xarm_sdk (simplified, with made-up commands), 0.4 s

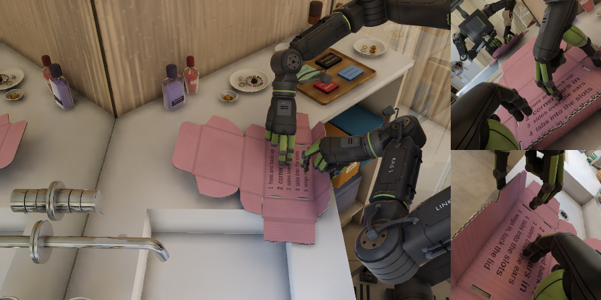R 469 -102 867, 1 2 -100, -9 100 2, 84, tips 15 -3 124, 24 96 125, 6 96 125, -10 40 66, -21 39 59. L 380 1 905, 33 1 -94, -94 0 -33, 50, tips 15 -14 125, 23 -79 126, 6 -79 126, -10 -40 67, -21 -39 60. Base. Camera 456 831 1715, 13 -72 -68, -98 -18 0
right.set_servo_cartesian([469.3, -102.3, 866.6, 179.1, 0.6, -175.1])
right.set_gripper_position(744)
right.move_thumb(14.7, -3.0, 124.3)
right.move_index(23.9, 96.5, 125.0)
right.move_middle(6.2, 95.7, 125.4)
right.move_ring(-10.0, 40.0, 66.2)
right.move_little(-21.5, 38.9, 59.4)
left.set_servo_cartesian([379.5, 1.5, 904.6, -160.6, 0.4, -90.1])
left.set_gripper_position(441)
left.move_thumb(15.0, -14.5, 124.6)
left.move_index(23.4, -79.2, 125.6)
left.move_middle(6.0, -79.3, 125.6)
left.move_ring(-10.0, -40.1, 66.5)
left.move_little(-21.1, -39.1, 59.6)
base.move(0.0, 0.0, 0.0)

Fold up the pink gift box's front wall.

right.set_servo_cartesian([466.4, -104.8, 851.6, 180.8, -0.3, -174.8])
right.set_gripper_position(797)
right.move_thumb(13.2, -3.9, 124.5)
right.move_index(23.9, 96.5, 124.9)
right.move_middle(6.2, 104.5, 126.5)
right.move_ring(-9.9, 40.0, 65.7)
right.move_little(-21.1, 39.0, 59.0)
left.set_servo_cartesian([381.7, 2.0, 902.9, -160.7, 0.4, -90.1])
left.move_thumb(14.8, -14.4, 124.9)
left.move_index(23.4, -79.1, 125.5)
left.move_middle(6.0, -78.8, 125.1)
left.move_ring(-10.0, -40.9, 66.1)
left.move_little(-20.8, -39.0, 59.5)
base.move(-0.1, 0.0, 0.0)
